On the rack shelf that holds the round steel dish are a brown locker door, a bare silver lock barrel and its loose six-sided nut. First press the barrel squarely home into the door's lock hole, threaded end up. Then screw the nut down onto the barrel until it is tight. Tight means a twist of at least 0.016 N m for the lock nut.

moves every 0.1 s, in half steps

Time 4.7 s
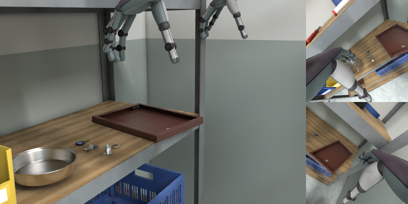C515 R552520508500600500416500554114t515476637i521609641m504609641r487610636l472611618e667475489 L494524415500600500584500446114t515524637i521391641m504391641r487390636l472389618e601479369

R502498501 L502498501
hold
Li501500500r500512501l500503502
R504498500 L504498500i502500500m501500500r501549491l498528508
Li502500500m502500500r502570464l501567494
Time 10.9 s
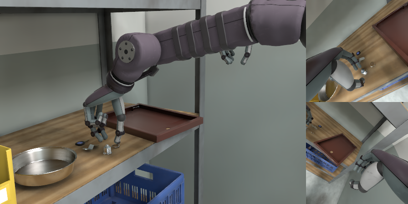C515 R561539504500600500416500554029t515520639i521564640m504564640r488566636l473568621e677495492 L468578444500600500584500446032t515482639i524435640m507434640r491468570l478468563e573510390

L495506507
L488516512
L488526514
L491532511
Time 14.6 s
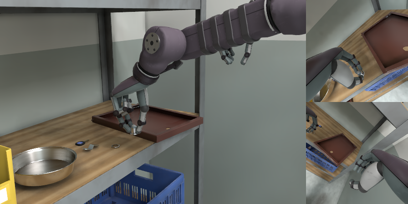C515 R561539504500600500416500554029t515520639i521564640m504564640r488566636l473568621e677495492 L483575454499600500581500441012t515473639i523445640m506447640r491463557l477464552e581504389

L617498553500510500500t500491498i500505498
L617500553501512498500
L617502553501512498500t500490498m500505497
L616506554501510498500i499505498m500506497
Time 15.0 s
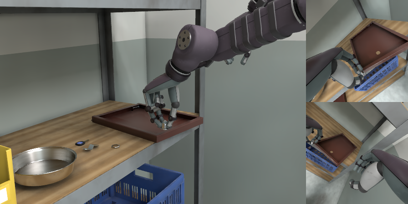C515 R561539504500600500416500554029t515520639i521564640m504564640r488566636l473568621e677495492 L506575465500600500576500435011t515472639i524446640m506447640r491463557l477464552e591500385

L616510554500510500500
L613514551498510499500
L598516545498510499500
L579514535500508500500
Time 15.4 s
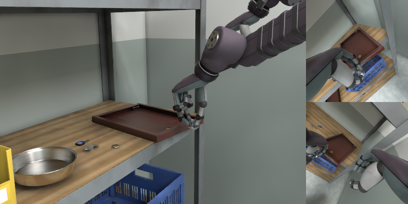C515 R561539504500600500416500554029t515520639i521564640m504564640r488566636l473568621e677495492 L524578472500600500573500432011t515472639i524446640m506447640r491463557l477464552e597498382

L549510522
hold
hold
L503498499501500498500
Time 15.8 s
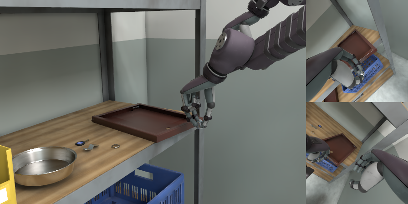C515 R561539504500600500416500554029t515520639i521564640m504564640r488566636l473568621e677495492 L530579475500600500572500430011t515472639i524446640m506447640r491463557l477464552e598497382

hold
hold
hold
L497510503
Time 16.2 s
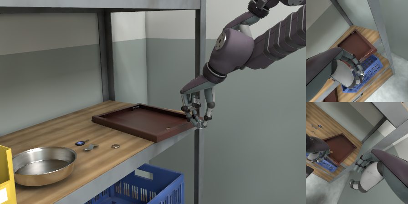C515 R561539504500600500416500554029t515520639i521564640m504564640r488566636l473568621e677495492 L530579475500600500572500430011t515472639i524446640m506448640r491463557l477464552e598497382

L491522507
L483528515
L479522519
L476514522
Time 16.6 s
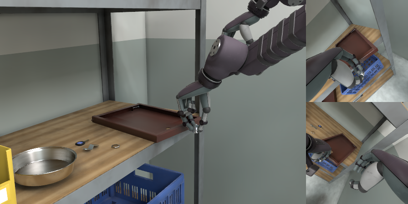C515 R561539504500600500416500554029t515520639i521564640m504564640r488566636l473568621e677495492 L527584478500600500572500430011t515472639i524446640m506447640r491463557l477464552e595498385

L473508523
L472502525501498503500
L471502527m500503498
L471502527500498500500
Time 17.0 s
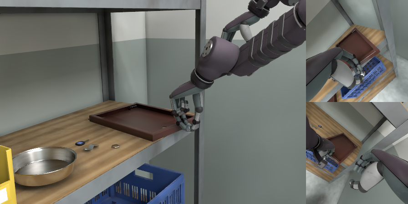C515 R561539504500600500416500554029t515520639i521564640m504564640r488566636l473568621e677495492 L522584483499600500572501431010t516473640i524446640m506449640r491463557l477464552e592499391

L470504526
L470504526
L471504527
L471504527
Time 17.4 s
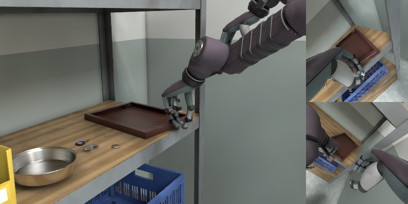C515 R561539504500600500416500554029t515520639i521564640m504564640r488566636l473568621e677495492 L516584488500600501572501431010t516473640i524446640m506450639r491463557l477464552e588501396

L471504527m500501500
L471506527
L472506525
L476506522
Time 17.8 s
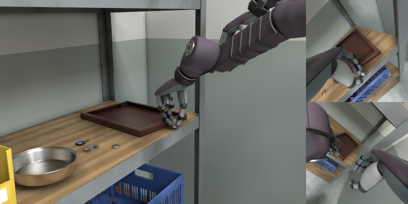C515 R561539504500600500416500554029t515520639i521564640m504564640r488566636l473568621e677495492 L511584493499600501572501431010t517473640i524446640m505451639r491463557l477464552e584503401

L480506518
L489506511
hold
Lt498489497m501500500
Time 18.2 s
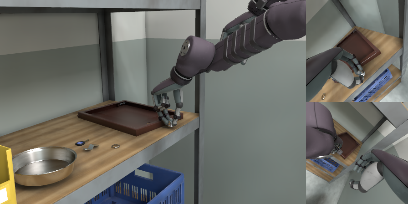C515 R561539504500600500416500554029t515520639i521564640m504564640r488566636l473568621e677495492 L509584495499600501572501431010t516473640i524446640m506450639r491463557l477464552e582505404

hold
hold
L503506499
hold
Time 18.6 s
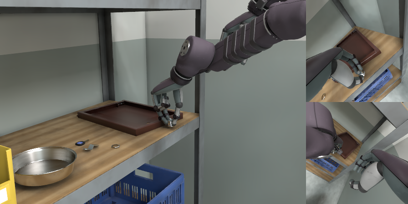C515 R561539504500600500416500554029t515520639i521564640m504564640r488566636l473568621e677495492 L509584495499600501572501431010t516473640i524446640m506449640r491463557l477464552e582505404

hold
hold
L497506503
L492506508
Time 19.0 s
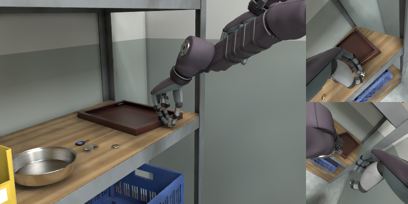C515 R561539504500600500416500554029t515520639i521564640m504564640r488566636l473568621e677495492 L509584495499600501572501431010t515473640i524446640m506449640r491463557l477464552e582505404

L486506514
L480506518
L480506518
L483506515
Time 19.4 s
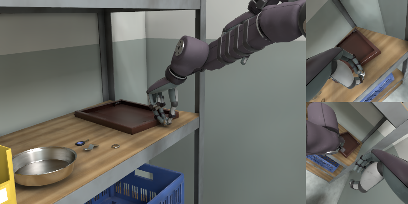C515 R561539504500600500416500554029t515520639i521564640m504564640r488566636l473568621e677495492 L505584498499600501572501431010t515473640i524446640m506450640r491463557l477464552e580507407

L490500509
L497492503
L502492494498498499500
L508492486
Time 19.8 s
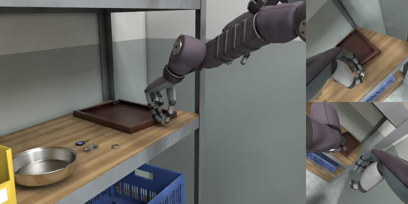C515 R561539504500600500416500554029t515520639i521564640m504564640r488566636l473568621e677495492 L504583499500600500573500431011t514472639i524446640m506448640r491463557l477464552e579508408

L513496479500496500500
L515498474
L515504474500496500500
L514510478m500504498
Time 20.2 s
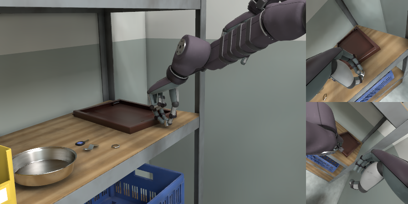C515 R561539504500600500416500554029t515520639i521564640m504564640r488566636l473568621e677495492 L506583494500600500574500433010t514472639i524446640m507447640r491463557l477464552e581506405

L511512485500498500500
L508512490
hold
L503502497500498500500
